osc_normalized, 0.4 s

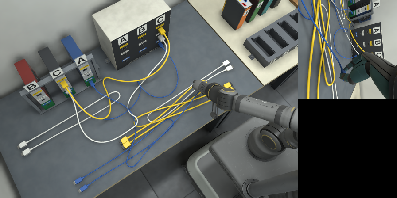R 377 109 90, 21 -44 -87, 91 43 0, 3, tips 13 28 104, 13 50 106, 6 38 53. Base. Camera 89 550 1127, 32 -21 -92, -55 -84 0

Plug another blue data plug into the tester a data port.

[0.102, -0.024, 0.034, 0.000, 0.008, 0.136, 1.00, 0.000, 0.000, 0.000, 0.000, 0.000, 0.000, 0.000, 0.000, 0.000, 0.000, 0.000, 0.000]
